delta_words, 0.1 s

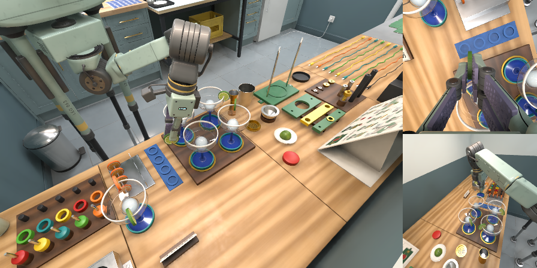R -97 384 349, -27 96 -7, -25 0 97, 6. Base. Camera 605, -3 74 67, 100 5 0

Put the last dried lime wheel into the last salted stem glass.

R right 52 up 16 away 13 cw 10 tipright 1 open 1
